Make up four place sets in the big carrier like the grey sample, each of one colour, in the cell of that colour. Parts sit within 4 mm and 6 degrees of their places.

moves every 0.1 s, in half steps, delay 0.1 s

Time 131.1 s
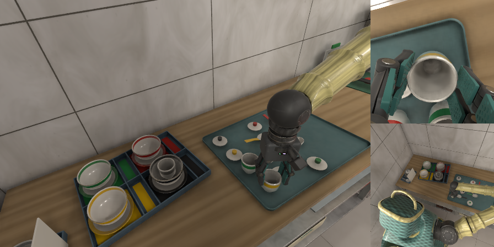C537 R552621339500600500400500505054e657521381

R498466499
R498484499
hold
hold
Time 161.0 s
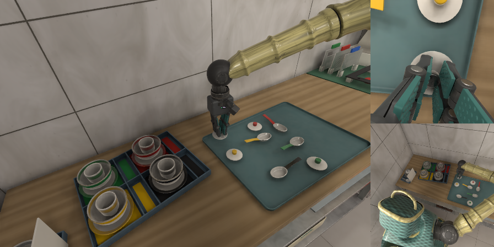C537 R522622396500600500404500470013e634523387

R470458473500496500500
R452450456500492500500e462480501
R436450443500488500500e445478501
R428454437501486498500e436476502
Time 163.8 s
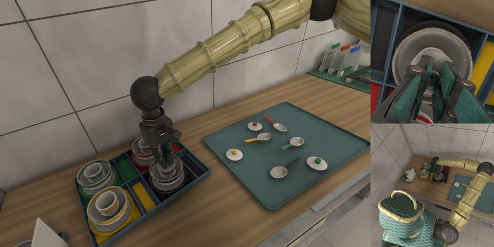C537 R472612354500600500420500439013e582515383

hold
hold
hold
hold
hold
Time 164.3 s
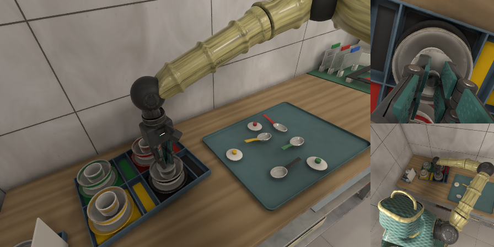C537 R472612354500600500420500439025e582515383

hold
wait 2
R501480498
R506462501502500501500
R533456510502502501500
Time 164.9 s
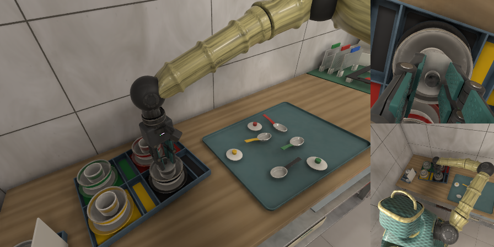C537 R472611354500600500420500439028e582515383

R563464522500504500500
R582480532500504500500
R590496534498506499508e595506514
R590508534499508497500e597512513
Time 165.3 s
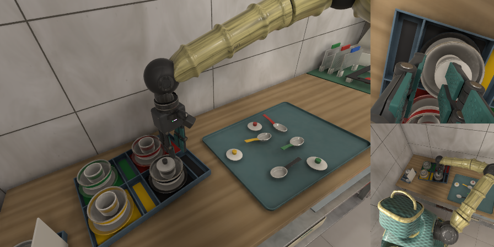C537 R484603358499600501419500441028e596510385

R590516534501508498500
R590520534500508500500
R590524534500510500500
R587532535499510497500
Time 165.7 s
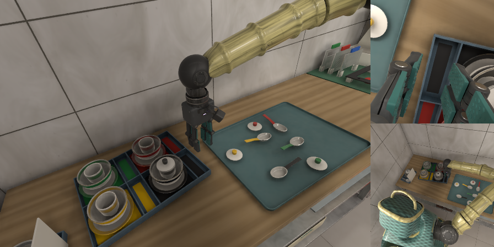C537 R504606365499600500416499446036e618513386

R584536533499508497500
R579540529501506498500
R572542526501506498500e570532494
R555540520
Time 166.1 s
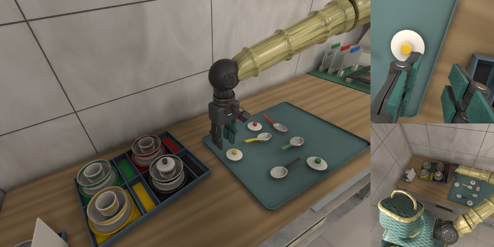C537 R523614372499600500412500452036e637518385

R535536514500502500500
R516520507
hold
hold
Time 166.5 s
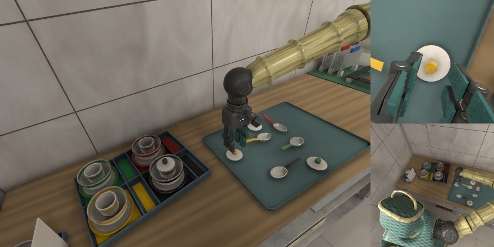C537 R532621376499600500411499454036e645523384

hold
R500514500501502498500
R500528500
R498534499
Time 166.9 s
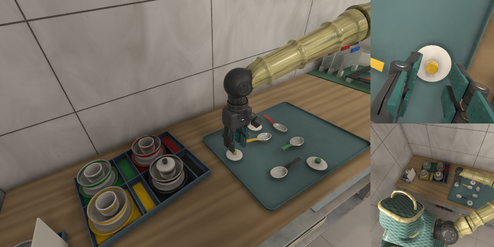C537 R532622376500600500411500454036e645523385

R499530497
R501524498
R501516498
R499508497
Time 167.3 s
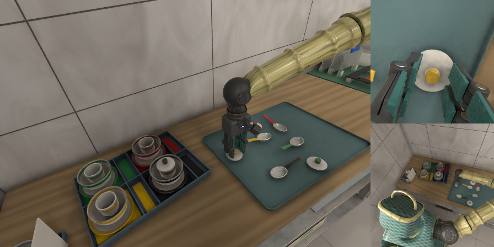C537 R532629376500600500411500454036e643526386

R498502499
hold
R501500498500500500464
hold
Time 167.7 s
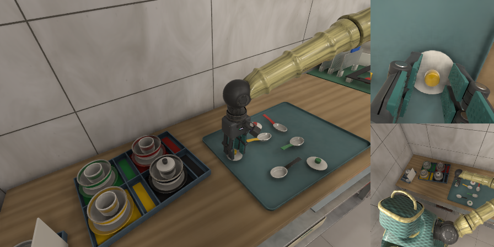C537 R532630376500600500411500454036e642526386

hold
R498498499
hold
hold
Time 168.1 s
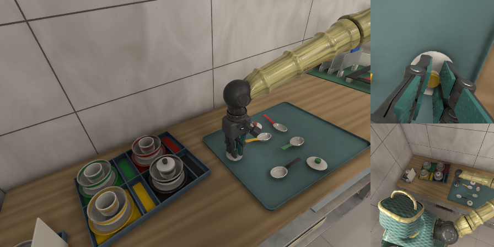C537 R532630376500600500411500454013e642526386

R500490500
R500476500
R499464497
R499458497
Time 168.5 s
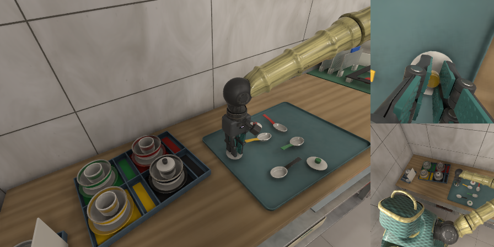C537 R532628376500600500411500454013e643525385

R500466500
hold
hold
R498500499
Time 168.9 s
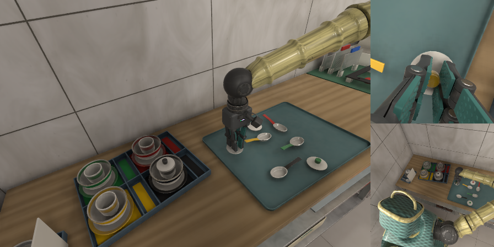C537 R532621376500600500411500454013e645522384

R498498499
hold
hold
R500498500
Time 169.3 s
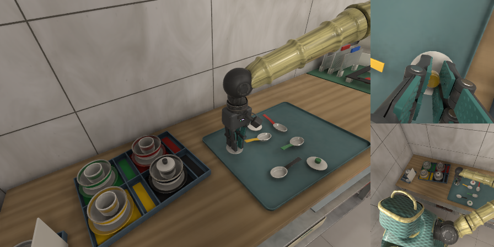C537 R532621376500600500411500454013e644522385

hold
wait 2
R486476492e493496501
R469452482500498500500
R447440472500494500500
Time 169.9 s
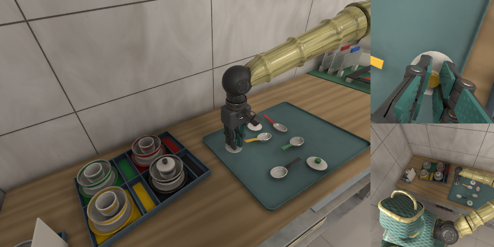C537 R530618375500600500411500454013e644522385

R428440461500492500500
R415448455500490500500
R409456453500490500500
R408462450500488500500
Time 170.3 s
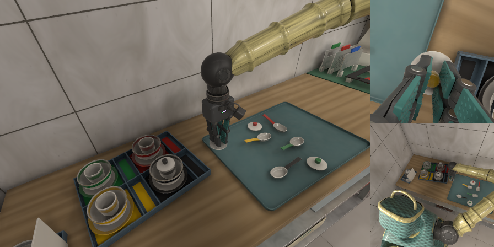C537 R514606366500600501414501448013e630514386

R407468449499488502500e404484499
R405474448499488502500
R407480449499486502500
R404482450499486502500
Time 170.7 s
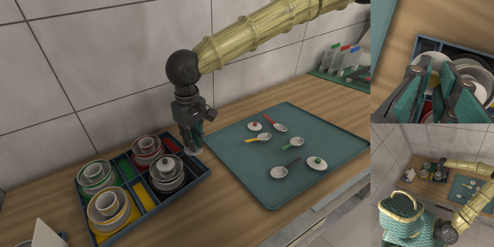C537 R493599356500600500420501440013e607509385

R403486448499486502500
R403490448500486500500
R403494448500486500500
R404498450499486502500
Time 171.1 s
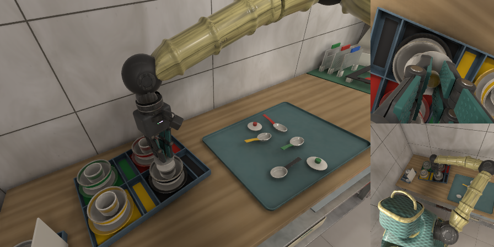C537 R471596345501600500427501432013e584507381

R405502448501488503500
R405508448501488503500
R405516448499488502500
R406524451499490502500
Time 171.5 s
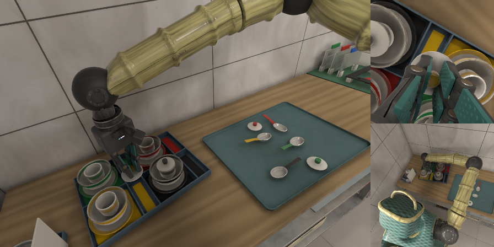C537 R450597333501600500434500425013e561508374

R414532457501492503500
R434536466501494503500
R456534476501496503500
R478520490
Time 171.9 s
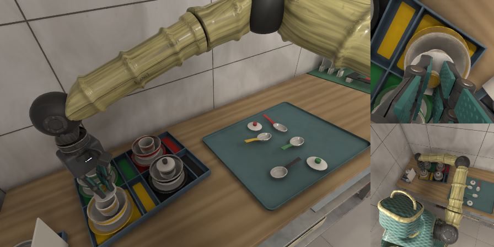C537 R433605324501600500438500421013e542515366

hold
R504500502
hold
R500500500
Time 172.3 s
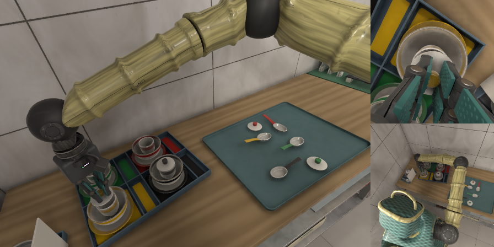C537 R431606324500600500438500421013e540516365

hold
R500506500
R502516501500498500500
R501520503
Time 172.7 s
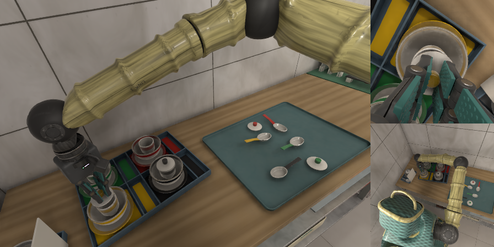C537 R431607324500600500439500421013e540517365

R499518502
R500514500
R501510498
R500506500
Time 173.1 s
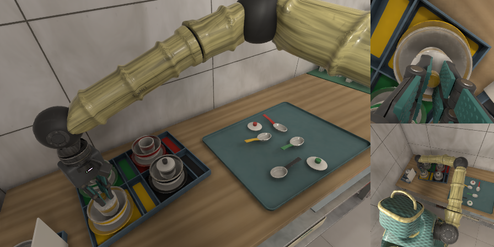C537 R431611324500600500439500421013e539519365

hold
R500502500500500500515
R501500498
hold
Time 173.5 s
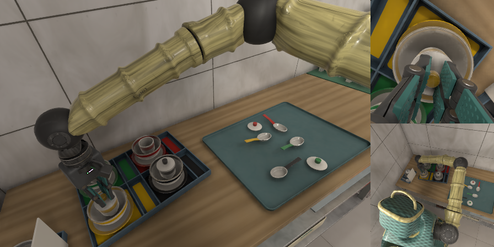C537 R431612324500600500439500421023e539520365

hold
hold
hold
R505480504
R515462511500502500500
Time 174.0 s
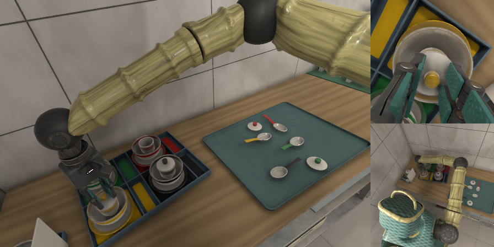C537 R431612324500600500439500421028e539520365

R540460529500508500500
R567470546500512500500
R583478559498514499500
R586484563498516499500
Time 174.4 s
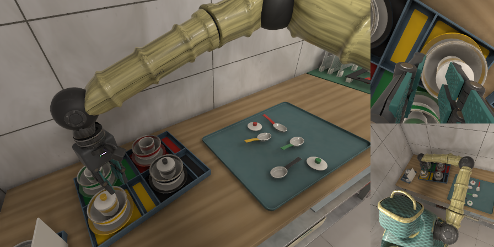C537 R442604332499600500434500425028e549514370

R587490561501520498500
R589494562501520498500
R588496563499520497500
R588500563499522497508
